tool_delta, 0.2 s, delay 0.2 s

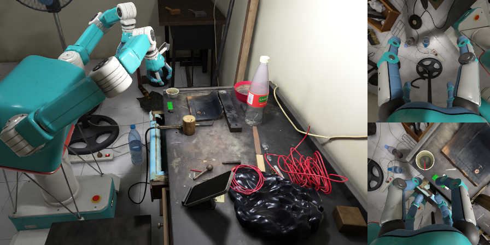R -95 515 1032, 25 93 27, 8 26 -96, 40, tips 0 -27 123, 26 0 123, 0 26 123, -26 0 123. L -256 501 1244, 0 100 0, 10 0 -100, 126, tips 0 73 123, 73 0 123, 0 -73 123, -73 0 123. Camera 647, 0 59 81, 100 0 0

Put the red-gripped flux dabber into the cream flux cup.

R490519471500500500501t500500500i501500500m500499500r501500500 L500500500
